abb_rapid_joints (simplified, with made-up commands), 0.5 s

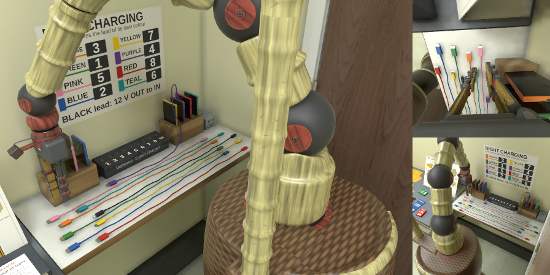R joints -26 28 30 86 0 35 116, 567 263 77, 0 -1 -100, 100 0 0, 23. Torso joints 260. Base. Camera -239 533 695, 60 -62 -51, -72 -70 0
MoveAbsJ [-26.1,28.4,29.9,86.2,-0.4,35.5,116.4], v10, fine, tool0;
g_MoveTo 22.9;
Set_torso [260.3];
Set_base [0.0,0.0,0.0];

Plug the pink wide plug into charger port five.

MoveAbsJ [-26.1,30.0,30.9,85.7,0.0,32.7,116.1], v50, fine, tool0;
g_MoveTo 23.3;
Set_base [-0.1,0.1,0.0];
